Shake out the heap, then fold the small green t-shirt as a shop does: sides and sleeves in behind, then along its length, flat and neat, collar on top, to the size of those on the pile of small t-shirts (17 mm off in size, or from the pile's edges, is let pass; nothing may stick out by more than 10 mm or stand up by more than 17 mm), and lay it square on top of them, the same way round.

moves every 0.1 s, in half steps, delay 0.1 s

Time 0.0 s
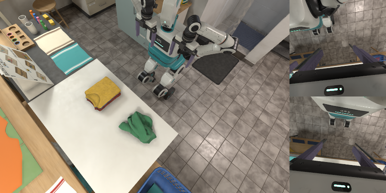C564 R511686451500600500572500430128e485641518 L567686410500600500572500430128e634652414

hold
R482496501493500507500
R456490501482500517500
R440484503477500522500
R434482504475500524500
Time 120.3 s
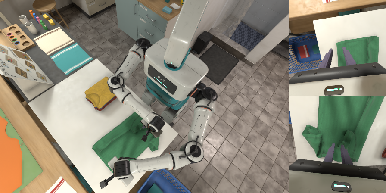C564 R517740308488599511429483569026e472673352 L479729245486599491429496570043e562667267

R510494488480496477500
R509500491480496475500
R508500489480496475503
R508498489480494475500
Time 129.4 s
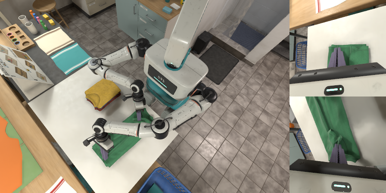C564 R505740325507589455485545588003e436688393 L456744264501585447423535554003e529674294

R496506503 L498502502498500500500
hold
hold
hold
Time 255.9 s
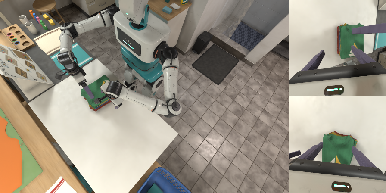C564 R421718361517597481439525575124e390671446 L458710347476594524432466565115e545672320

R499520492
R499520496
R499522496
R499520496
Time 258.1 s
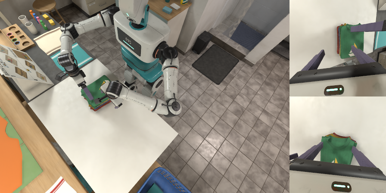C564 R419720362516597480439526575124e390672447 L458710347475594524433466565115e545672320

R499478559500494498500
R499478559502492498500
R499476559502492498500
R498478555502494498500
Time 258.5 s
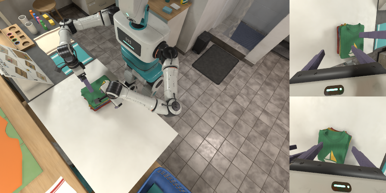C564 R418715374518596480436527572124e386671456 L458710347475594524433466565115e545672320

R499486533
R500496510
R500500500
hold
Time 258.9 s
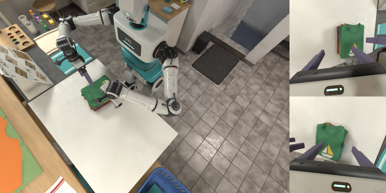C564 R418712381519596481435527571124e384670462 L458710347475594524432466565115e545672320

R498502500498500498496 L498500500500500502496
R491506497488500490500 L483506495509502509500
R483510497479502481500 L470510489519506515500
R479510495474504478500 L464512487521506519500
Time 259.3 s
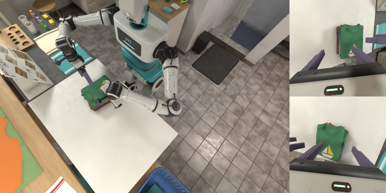C564 R417712381522595478436532570124e383672465 L457711347473592527434462565115e545673320

R479508495475504480496 L464512487521504521496
R479508497475504480500 L464512487521504521500
R477510497474502478496 L463510485521504521496
R475510496474502478500 L464510487521504521500
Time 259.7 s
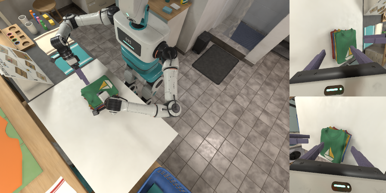C564 R413714380536584459445554563116e383679480 L449713344462582543444442559107e546680321

R477508495475504480496e508520553 L465510485521504521496
R477506497475504480500e509518547 L465510485521504521500
R477506497474504478496e514530540 L466510487523504521496
R475506498474504478500e515532532 L465510485523504521500
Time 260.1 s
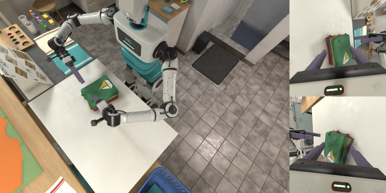C564 R407716380548567443456574551108e385685491 L441715341451566557457425550099e544687323

R477510497477504481496 L468510487519504519496
R489518496486502488500 L477518495512502512500
R503528493495500497496 L487528506505500505496
R509532491 L493534507500500500500
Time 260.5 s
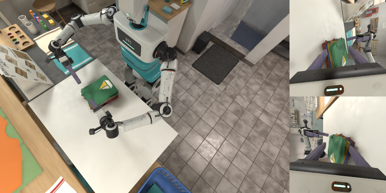C564 R403719379554550433469586539100e388691496 L434718339446550568469413539091e538693325

R507532491500500500496 L493534509498500498496
R507522491 L493520509
R509508491500500500496 L493506509500500500496
R510500488 L493500509
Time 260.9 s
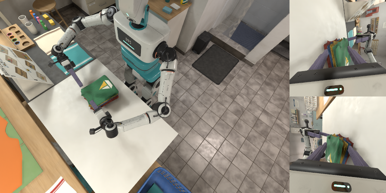C564 R405725377554550433469587539092e388694495 L433725341446550568469413539083e537696327

R510498488500500500496 L493500509500500500496
R510500488 L493500509
R508500489500500500496 L493500509500500500496
R508498489 L493500509
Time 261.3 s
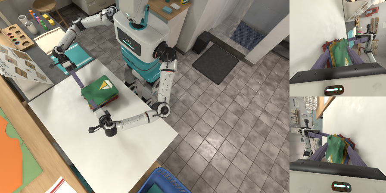C564 R407725374555550433469587539084e388695493 L431725342446550568469413539075e536696327

R508500489500500500496 L493500507500500500496
R510500488 L493500507
R510502488500500500496 L493500507500500500496
R510502488 L493500509
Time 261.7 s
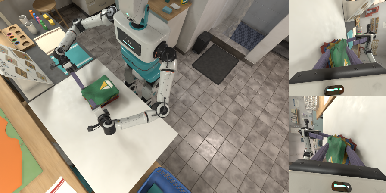C564 R409724372555550433469587539076e388695491 L430725344446550568469413539067e535696327

R514500488500500500496 L490498512500500500496
R514500488
R513498490497500496496 L492496513503500504496
hold
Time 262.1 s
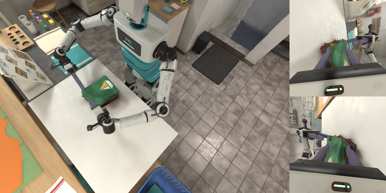C564 R409725371553552433468585541069e388695490 L429725344446552566467415540060e535696327

R503500495498498498496 L499500504502500502496
hold
R500500500498500500496 L500500498
hold
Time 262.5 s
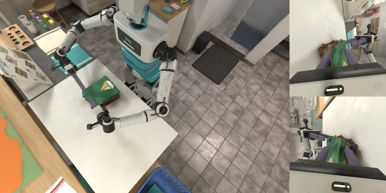C564 R411725370555551433468586539061e388695489 L428725346446551567468414539052e535696327

R498500500500500500496
hold
R500500500500500500497 L500500500500500500497
hold
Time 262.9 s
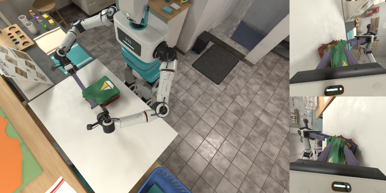C564 R411725370554550433468586539053e388695489 L428725346446550567468414539052e535696327

hold
R496496503 L504498497
R493494507 L507496493
R488494514 L510494488
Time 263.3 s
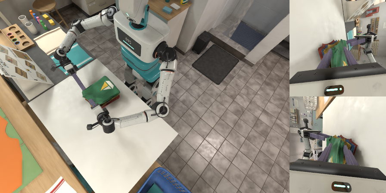C564 R410724370554550433468586539050e388695489 L428724346446550567468414539049e535696327

R487494518 L512494484
R485494521 L512494484
R485496521 L512494484
R485496521 L512494484
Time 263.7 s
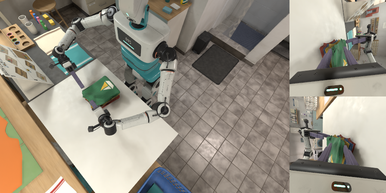C564 R407723374554550433468586539050e388694492 L431723343446550567468414539049e536695327

R487494518502500500511 L514492486498500498511
R495486517511496508500 L521486495489498492500
R504476515521494515522 L530478508479494485523
R509472517527492520500 L532474511475492482500
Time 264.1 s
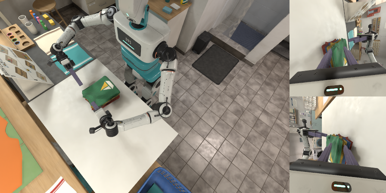C564 R405721378554554435466584542050e387691494 L434721340447554565466416542053e539693325

R509472519527492520532 L532472511473492480511
R509472517527492520500 L532472511473494480500
R511474517527494520514 L533472515475494480513
R525478514526494522500 L530478526476494477500
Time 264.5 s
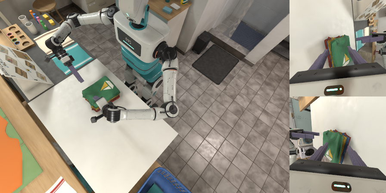C564 R407715382547573451452568555084e384683488 L441715343452573549452432555083e545684322

R539484514524494525513 L526484538478496475514
R545486513522496525500 L521484545480496475500
R545486513520496525514 L521484545480496475514
R545484515520496525500 L523486545478498473500
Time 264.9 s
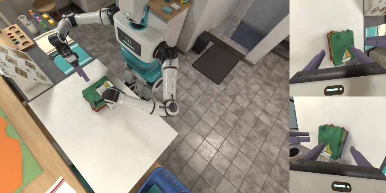C564 R414711385534588468439547564111e382675478 L447711350465588532439453563110e542675321

R541484514520496523500 L523486543480498475500
R524490508514496514500 L514490526490498485500
hold
R502500500 L500500502500500500500
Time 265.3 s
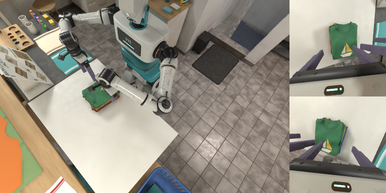C564 R422708388519596481431527567125e383668466 L452708358480596519431472567124e532668321

hold
hold
R493506491491502491496 L494508487500502500496
R483512484481504481500 L490518473
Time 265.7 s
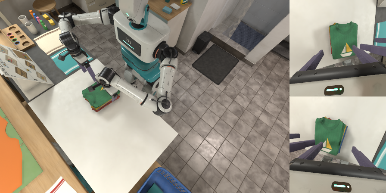C564 R422708388520596481431527567125e383668466 L452708359480596519431473567124e532668321

R477516485476504477500 L487522470500504498500
R479514483477502479500 L487520468
R481512483477502479500 L489520469500504500496
R479512483477504479496 L491522469
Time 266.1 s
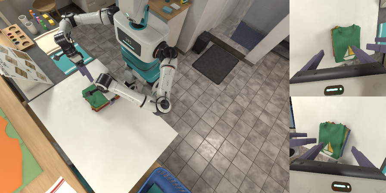C564 R418711384533588466438548562121e382675477 L449712352481596519432473569120e531670321

R477512485477504479500 L489520467498502500496
R479510485477504479496 L489520467498504500500
R479510485479504479500 L489520469500504500496
R479510485479502479496 L489520469500502500500
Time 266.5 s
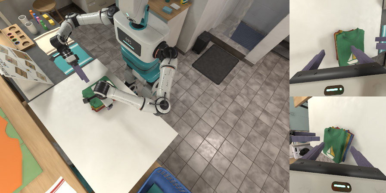C564 R414713381545574450449567554113e384682487 L447716345482596520434473571112e531672321

R477510485476502477500 L487520470498502498496
R477510485476504477496 L487520470498504498500
R475510486479504479500 L489520469498504500496
R479510485479504481496 L489522471
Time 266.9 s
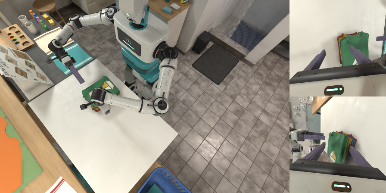C564 R409715378555556438463583541105e386690492 L444721339483597520436474572104e529673322

R490516489486502488500 L492528485500500500496
R501520494495502497496 L494536499
R505520493 L495542505500500500496
R507524495500500500496 L495542505
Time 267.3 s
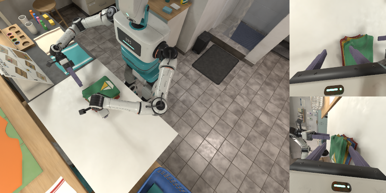C564 R406719375559544432471590533097e389695493 L443727335484597520437474573096e528676323

R505524495 L495542505498500500496
R503522495502500500496 L495538507
R505514493 L495522509500500500496
R507506491500500500496 L494520513
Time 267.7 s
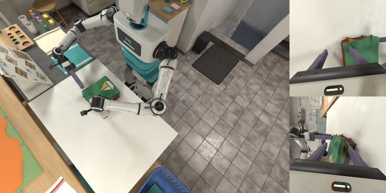C564 R407723374559544432472590533089e389697492 L441735336483597519437474573088e527679323

R504502489 L490520516499500496496
R505500491500500500496 L490520516
R505500491 L496520513497502496496
R505500491500500500496
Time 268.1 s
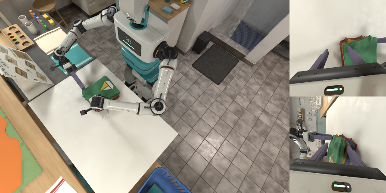C564 R409724372559544432471590533081e389698490 L439735338481596521437472572080e526680324

R506500489 L503522504497500494496
R512498486500500500496
R514498484 L503520504497500494496
R516498483497498496496
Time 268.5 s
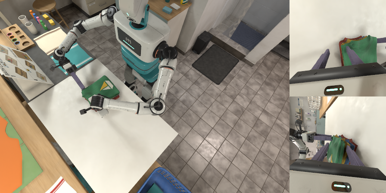C564 R409724371558545432471589535074e389698490 L439735338481596520437472573071e526680324

R518500483 L504520501497502494496
R520500483497498496496
R520500483 L502518502497500496496
R520500483495498497496
